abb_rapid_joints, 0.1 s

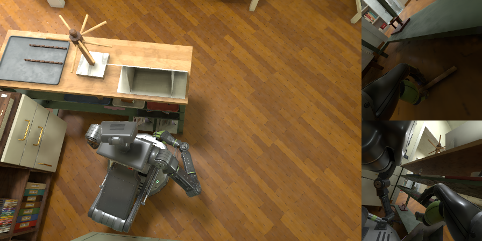R joints -29 47 -13 125 -50 50 95, 200 -80 483, -7 82 -57, 29 56 77, 24, tips 15 27 125, 24 67 126, 7 66 125, -10 40 66, -21 39 60. L joints -7 20 -21 44 -36 -39 124, 217 426 21, 0 0 -100, -34 -94 0, 22, tips 15 -29 125, 24 -65 126, 6 -65 125, -10 -40 66, -21 -39 59. Torso joints 12. Base. Camera -129 -365 2169, 29 9 -95, 35 -94 2
T_ROB_R: MoveAbsJ [-28.5,47.4,-12.5,125.5,-50.0,50.0,94.7], vmax, fine, tool0;
T_ROB_R: g_MoveTo 24.2;
T_ROB_R: Set_thumb [14.8,27.3,124.5];
T_ROB_R: Set_index [23.6,66.8,125.8];
T_ROB_R: Set_middle [6.6,66.3,125.1];
T_ROB_R: Set_ring [-9.9,40.3,66.2];
T_ROB_R: Set_little [-21.5,38.8,60.0];
T_ROB_L: MoveAbsJ [-7.0,19.7,-20.9,43.8,-36.0,-38.5,123.8], vmax, fine, tool0;
T_ROB_L: g_MoveTo 21.6;
T_ROB_L: Set_thumb [15.2,-28.5,124.6];
T_ROB_L: Set_index [23.9,-64.8,125.6];
T_ROB_L: Set_middle [6.0,-65.4,125.4];
T_ROB_L: Set_ring [-9.8,-40.0,66.0];
T_ROB_L: Set_little [-21.2,-39.1,59.4];
Set_torso [12.5];
Set_base [0.0,0.0,0.0];

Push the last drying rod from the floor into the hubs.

T_ROB_L: MoveAbsJ [-6.4,19.3,-21.1,42.3,-36.8,-37.9,124.7], vmax, fine, tool0;
T_ROB_L: g_MoveTo 21.7;
T_ROB_L: Set_thumb [15.1,-28.7,124.5];
T_ROB_L: Set_middle [6.8,-65.8,125.5];
T_ROB_L: Set_ring [-10.0,-39.9,66.7];
T_ROB_L: Set_little [-20.6,-38.9,59.4];
Set_base [0.1,0.2,0.0];
